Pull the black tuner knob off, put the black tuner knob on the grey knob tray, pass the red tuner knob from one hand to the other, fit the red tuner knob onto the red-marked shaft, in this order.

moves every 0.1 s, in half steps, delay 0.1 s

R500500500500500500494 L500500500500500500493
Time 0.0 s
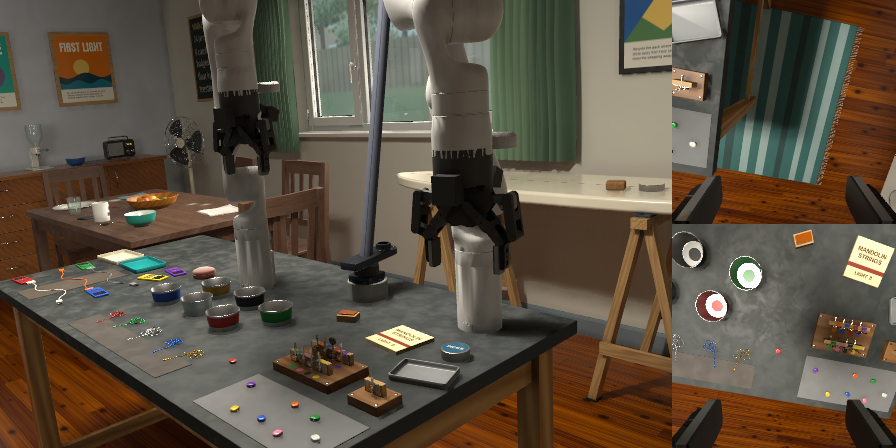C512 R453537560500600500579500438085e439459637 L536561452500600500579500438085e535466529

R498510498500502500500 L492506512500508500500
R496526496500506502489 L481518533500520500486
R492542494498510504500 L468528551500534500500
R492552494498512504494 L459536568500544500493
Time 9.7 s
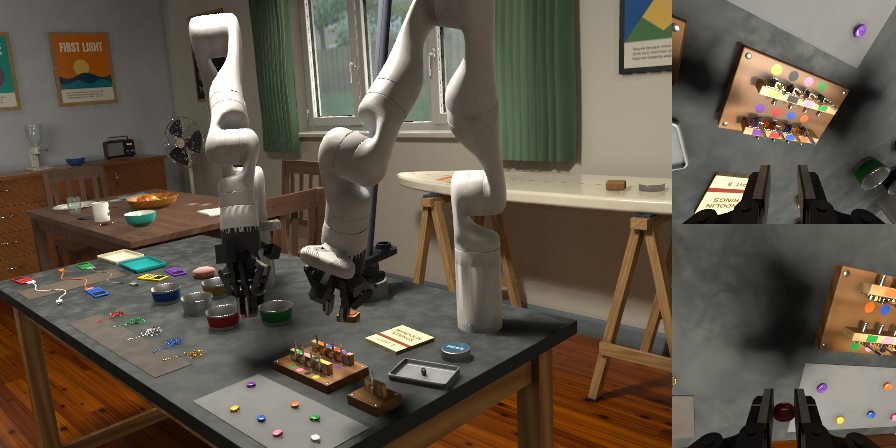C512 R449600546503596471579480442015e435467620 L489596522484587546415464539020e549469516

R530450495478466509500 L414480511523532531500
R522462495482476509500 L416478513521532533500
R512480498490486504500 L416478513521530535500
L414480513521528537500
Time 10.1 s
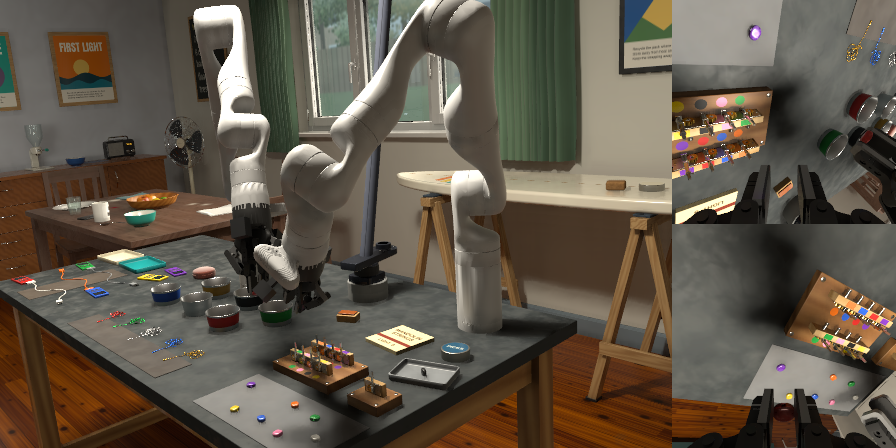C512 R455590545505591458591479465015e436461632 L468590525478572566441437550020e543485498

L416480513519526537500
L419480515520524539500
R500500500 L437486520520522541500
L459496526520520539500
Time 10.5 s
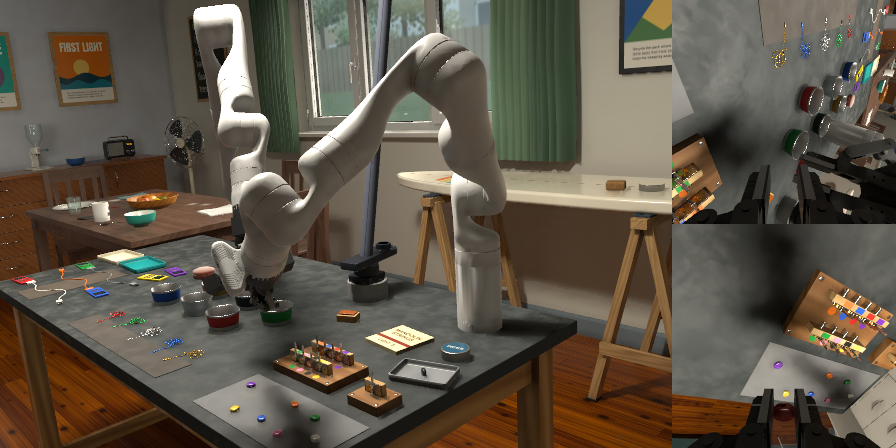C512 R455590545505591458591479466015e436461632 L453587528474557578469419549020e538498489

L483504531515516535500e510568458
L503510530511510528500
L509506518507504516500
hold
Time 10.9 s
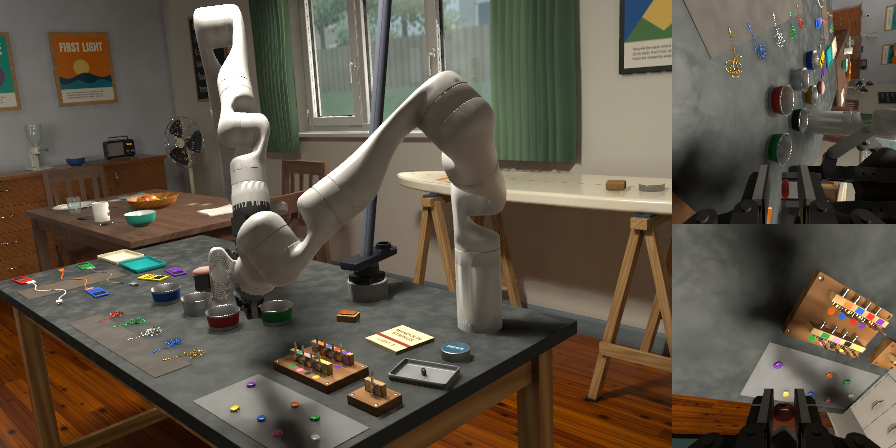C512 R455590545505591458591479465015e436461632 L450588534472542586495410543020e539514479

hold
hold
hold
hold
L504504508500496500500
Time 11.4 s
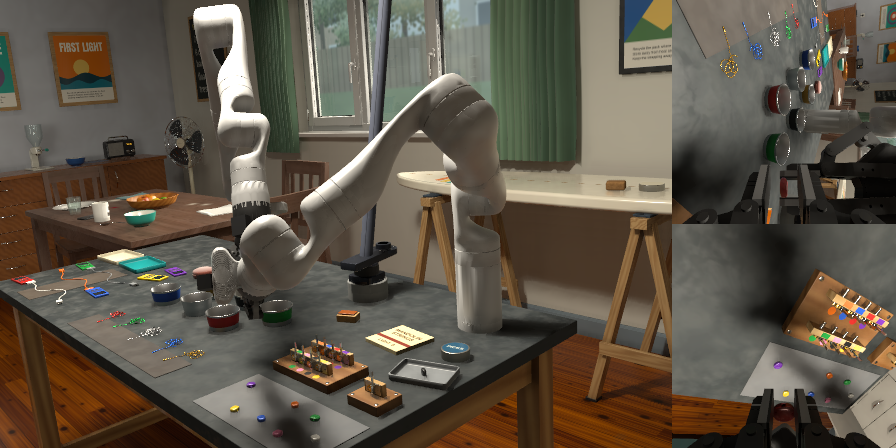C512 R455590545505591458591479465015e436461632 L451587534471542586495410542020e540514479

L509508516500494502500
L511510520500494502500
L511508520500496502500
L509506516
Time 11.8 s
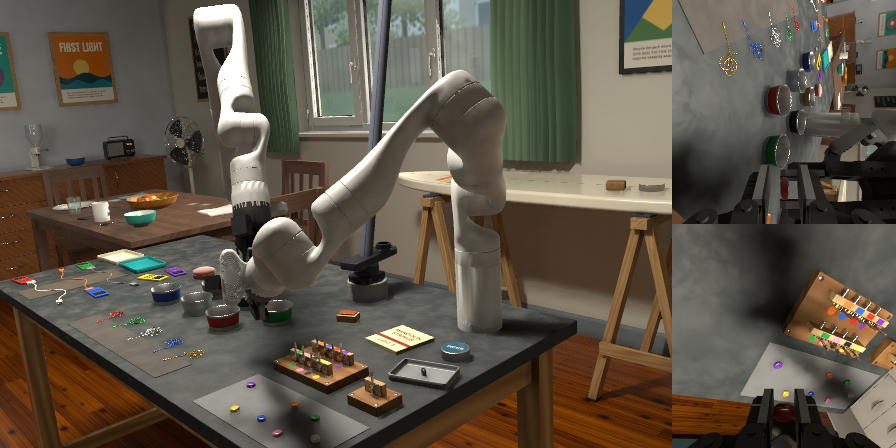C512 R455590545505591458591479465015e436461632 L452589538468541585494409542020e543513479

L504504510
L502502506
hold
hold
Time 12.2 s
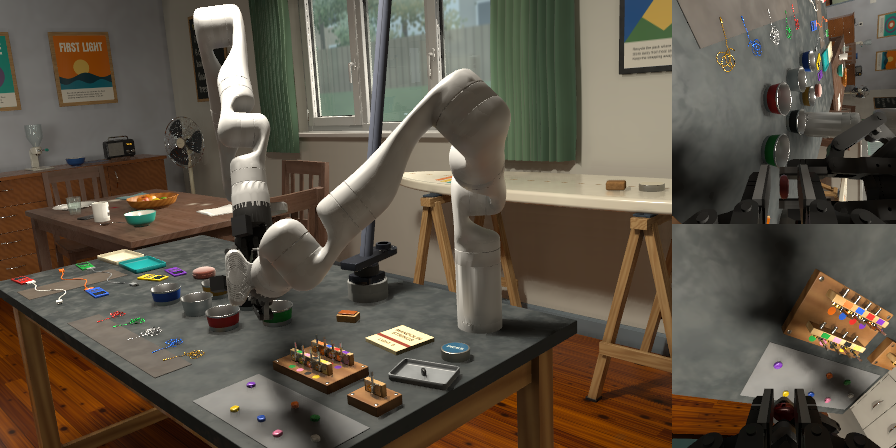C512 R455590545505591458591479465015e436461632 L453590540467541585495409542020e544513479

L500500500500500500479
hold
hold
hold
hold
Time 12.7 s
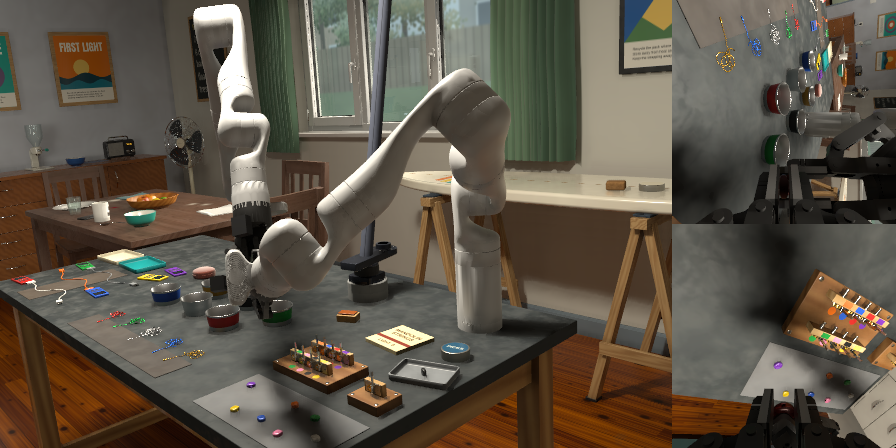C512 R455590545505591458591479465015e436461632 L453590540467541585495409542006e544513479

hold
R500500500500500500521
hold
hold
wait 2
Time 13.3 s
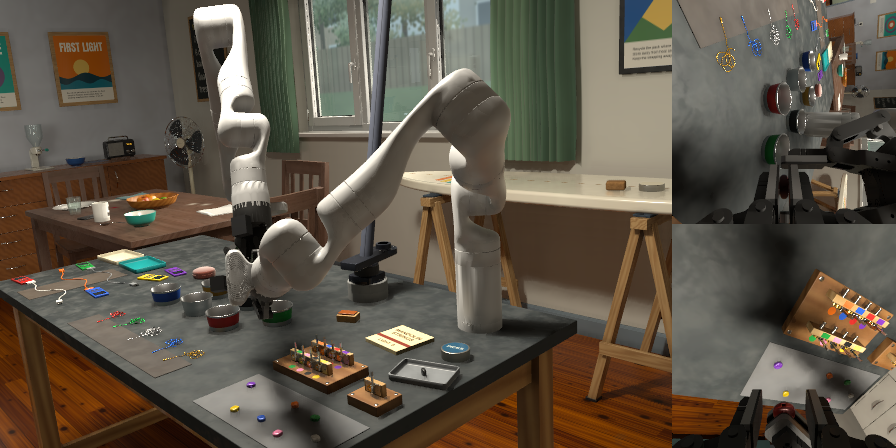C512 R455590545505591458591479465036e436461632 L453590540467541585495409542006e544513479

hold
R500498508500500500505 L500498496
R503494522 L500498492498500502500
R495484538500500500513 L510500488492502508500
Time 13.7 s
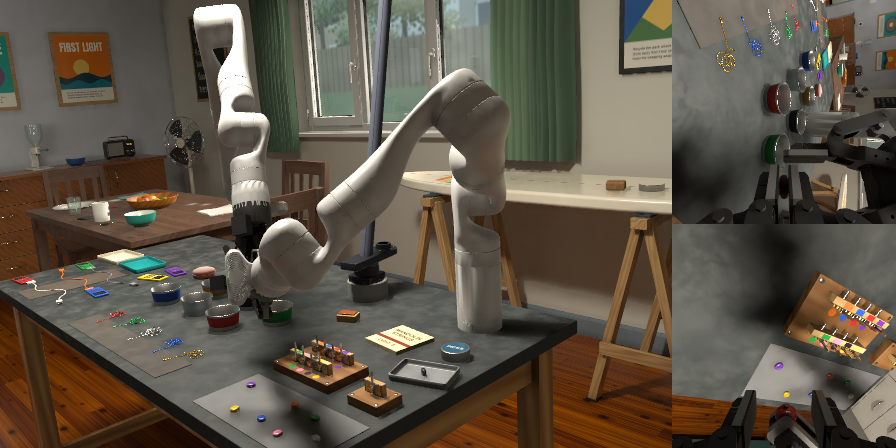C512 R455589547505591458591479465041e436460633 L453590539467542585495410542006e544512479

R482474555 L527504485485506517500
R468466561500500500516 L543510484477510525500
R463464566 L551514486471512531500
R461464566500500500517 L557516486469514531500
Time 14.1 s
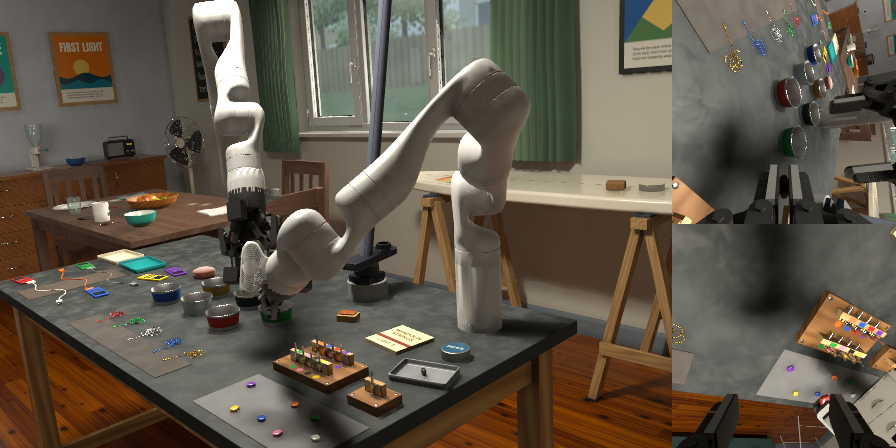C512 R449582561505591458592479466069e432455649 L462592536464549580514419556006e555508479

R461464566 L559516486469516531500
R464468559502500500506 L557516486469518531500
R470474547 L557516486469518529500
R479482531 L557516486469518527500
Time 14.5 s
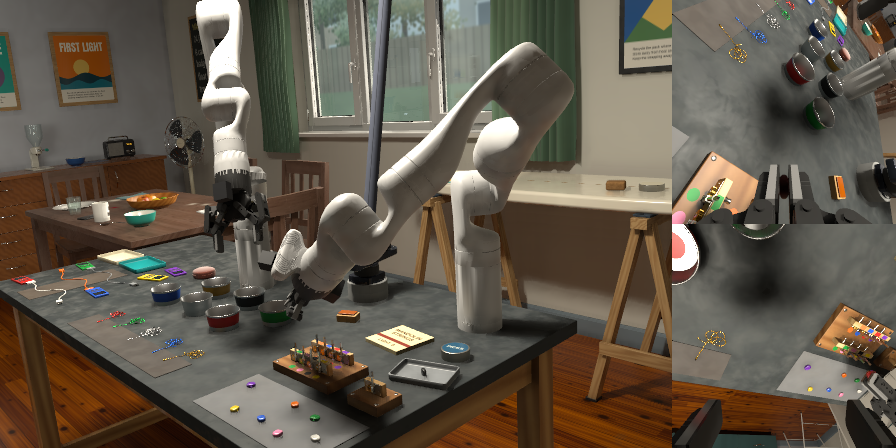C512 R441575573505590458592479466085e432452667 L475596532461558572540441570006e570504481

R490492512 L557514486469518527500
L555516486467520527500
L550520488467522525500
L534526491467522523500
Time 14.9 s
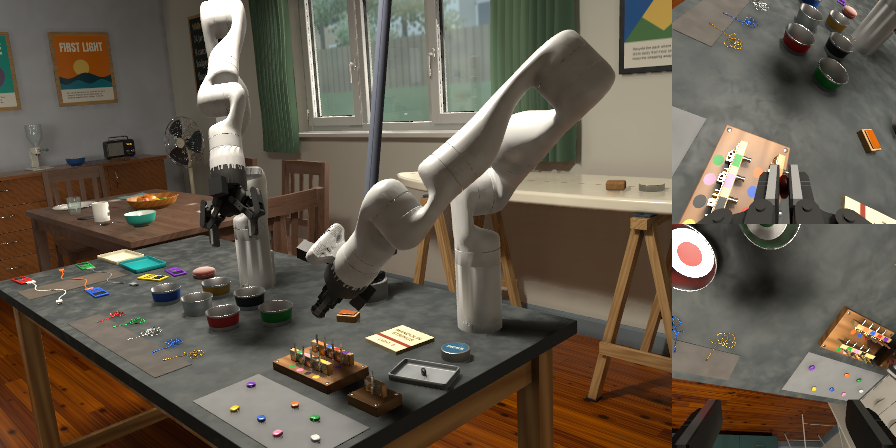C512 R440574575505591458592479466085e433452670 L485599530459565563558466574006e582502483

R500500500 L516532493467522523500
L504534498471520521500
L500530500475516517500
L500518500482510511500
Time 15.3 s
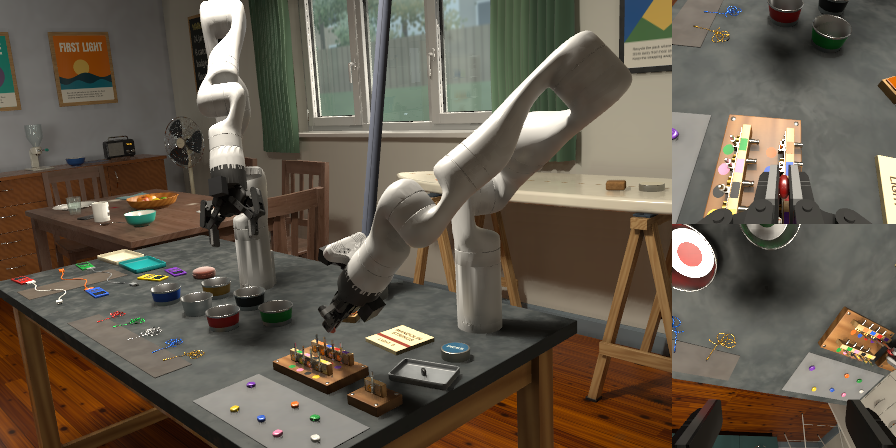C512 R440574575505591458592479466085e433452670 L488607529456572553574496567006e588503484

L500506500492504504500
hold
hold
L500504500
L500506500
